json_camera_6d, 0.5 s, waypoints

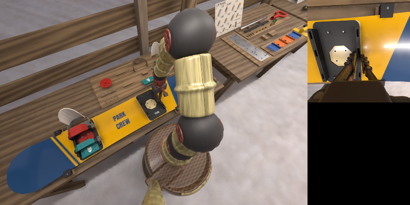R 36 -33 940, 0 47 88, 85 -46 24, 13. Base. Camera 867, 0 -48 -88
{"arm": {"position": [0.036, -0.033, 0.940], "rotation": [-0.522, -0.755, 0.398, 0.853, -0.462, 0.242], "gripper": 0.013}, "base": [0.000, 0.000, 0.000]}

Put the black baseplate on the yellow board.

{"arm": {"position": [0.036, -0.033, 0.940], "rotation": [-0.522, -0.753, 0.400, 0.853, -0.460, 0.246], "gripper": 0.024}, "base": [0.000, 0.000, 0.000]}
